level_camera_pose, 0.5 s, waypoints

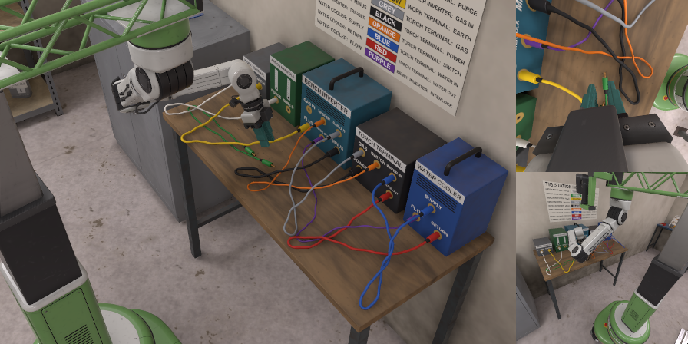R 6 1163 1386, 32 93 -18, -49 0 -87, 22. Base. Camera 2085, -1 68 73, 100 2 0
R502791596532593482451500413022 B500500500

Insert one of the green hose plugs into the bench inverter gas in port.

R500812596529593479441500419022
